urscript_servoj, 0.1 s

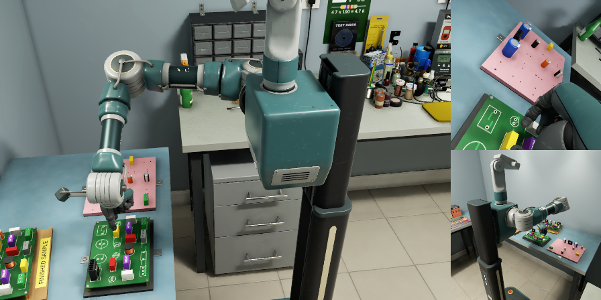R joints 94 14 -117 98 -93 101 -4, 463 -52 61, 1 0 -100, -4 -100 0, 14, tips 15 26 124, 16 67 125, 6 43 74, -10 40 66, -21 39 59. Torso joints 672. Base. Camera 295 856 885, -12 -82 -56, -99 14 0
servoj([1.6462, 0.2411, -2.0366, 1.7174, -1.6177, 1.7631, -0.0662])
rq_move(217)
set_thumb([0.015, 0.026, 0.124])
set_index([0.016, 0.067, 0.125])
set_middle([0.006, 0.043, 0.074])
set_ring([-0.010, 0.040, 0.066])
set_little([-0.021, 0.039, 0.059])
set_torso([0.672])
set_base([0.000, 0.000, 0.0000])

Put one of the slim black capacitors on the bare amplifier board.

servoj([1.6703, 0.3363, -2.0668, 1.7788, -1.5742, 1.7436, 0.0062])
rq_move(221)
set_index([0.016, 0.065, 0.125])
set_middle([0.006, 0.044, 0.074])
set_ring([-0.010, 0.040, 0.067])
set_little([-0.021, 0.039, 0.060])
set_base([0.000, 0.000, 0.0001])
